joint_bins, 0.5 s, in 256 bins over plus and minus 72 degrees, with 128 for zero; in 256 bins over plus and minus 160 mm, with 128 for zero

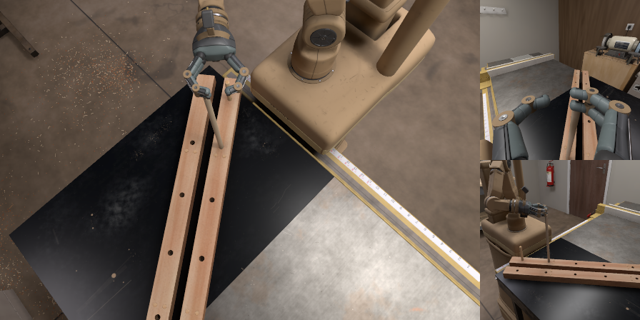R joints 50 9 128 41 109 -85, 346 -3 313, 63 76 -17, 77 -63 4, 24, tips 0 -20 108, 10 19 109, -10 19 109. Torso joints 493. Camera 494 240 815, -18 -25 -95, -72 70 -5

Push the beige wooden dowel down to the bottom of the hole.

130 122 125 125 133 134 61 128 128 128 128 128 128 128 129 128 128
